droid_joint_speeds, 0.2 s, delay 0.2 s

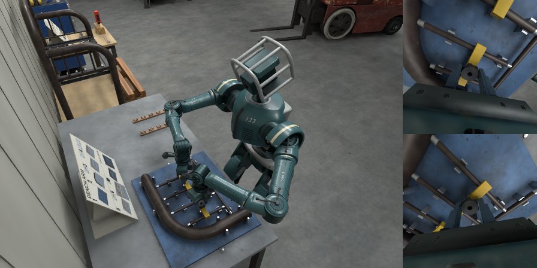R joints 85 12 -85 89 -95 94 109, 447 11 73, 0 0 -100, -55 -84 0, 39. L joints 79 44 -78 106 -96 97 -17, 446 181 73, 0 0 -100, -98 -21 0, 38. Torso joints 364. Base. Camera 767 785 1100, -35 -66 -67, -87 49 -1

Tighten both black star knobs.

[-0.04, -0.02, 0.05, 0.00, -0.06, 0.05, 1.92, 0.51, 0.02, 0.01, -0.03, 0.00, 0.01, -0.02, -1.92, 0.56, 0.000, 0.000, 0.000, 0.00]
